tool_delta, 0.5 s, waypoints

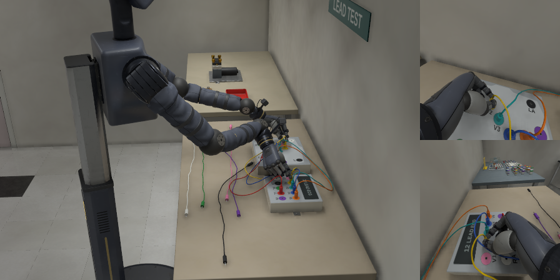R 281 928 1619, 62 77 -16, -25 0 -97, 0, tips 17 38 125, 17 54 125, 6 44 72, -10 41 64, -21 39 58. L 305 922 1920, 38 77 -51, -81 1 -59, 0, tips 15 -38 124, 16 -55 125, 6 -43 71, -10 -41 63, -21 -39 57. Base. Camera 1008, -1 43 90, 100 2 0

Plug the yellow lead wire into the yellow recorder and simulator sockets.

R495500511500498500501t498502499i500498500m500500500r500500500l500500500 L490497513500500500501t501492498i502508497m500500495r500499496l500499497 B500500500
